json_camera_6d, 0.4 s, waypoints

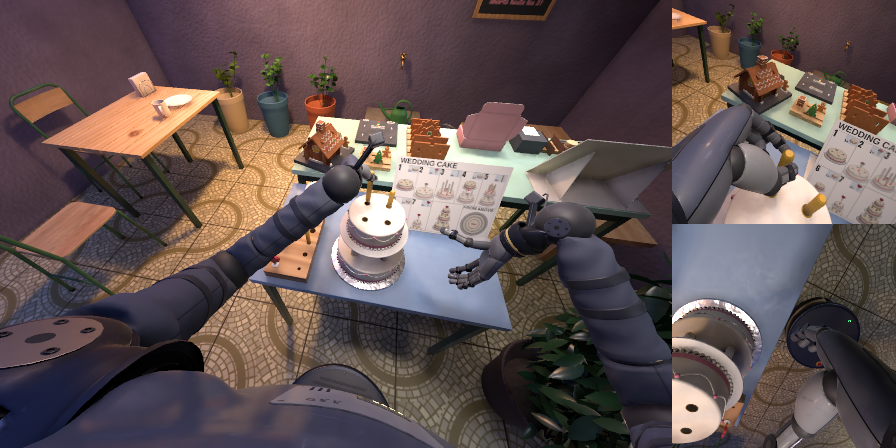R 272 72 555, -80 1 59, 40 76 52, 96, tips 15 -28 114, 21 121 114, 4 122 116, -13 122 112, -29 118 91. L 98 -136 625, 67 11 74, 48 69 -54, 3, tips 15 -35 124, 16 -61 125, 6 -44 64, -10 -42 58, -22 -41 52. Base. Head 13 52. Camera 785, 0 -62 -78
{"right": {"position": [0.272, 0.072, 0.555], "rotation": [0.442, -0.653, 0.615, 0.397, 0.757, 0.518], "gripper": 0.096, "thumb": [0.015, -0.028, 0.114], "index": [0.021, 0.121, 0.114], "middle": [0.004, 0.122, 0.116], "ring": [-0.013, 0.122, 0.112], "little": [-0.029, 0.118, 0.091]}, "left": {"position": [0.098, -0.136, 0.625], "rotation": [0.570, -0.716, -0.404, 0.482, 0.689, -0.541], "gripper": 0.003, "thumb": [0.015, -0.035, 0.124], "index": [0.016, -0.061, 0.125], "middle": [0.006, -0.044, 0.064], "ring": [-0.010, -0.042, 0.058], "little": [-0.022, -0.041, 0.052]}, "base": [0.000, 0.000, 0.000], "head": [0.226, 0.902]}

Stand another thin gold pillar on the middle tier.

{"right": {"position": [0.272, 0.072, 0.555], "rotation": [0.442, -0.654, 0.614, 0.392, 0.757, 0.524], "gripper": 0.096, "thumb": [0.015, -0.028, 0.114], "index": [0.021, 0.120, 0.115], "middle": [0.004, 0.122, 0.116], "ring": [-0.013, 0.122, 0.112], "little": [-0.029, 0.118, 0.091]}, "left": {"position": [0.099, -0.130, 0.632], "rotation": [0.572, -0.712, -0.407, 0.474, 0.692, -0.545], "gripper": 0.000, "thumb": [0.017, -0.041, 0.122], "index": [0.016, -0.055, 0.123], "middle": [0.006, -0.044, 0.064], "ring": [-0.011, -0.043, 0.057], "little": [-0.021, -0.041, 0.052]}, "base": [0.000, 0.000, 0.000], "head": [0.226, 0.902]}
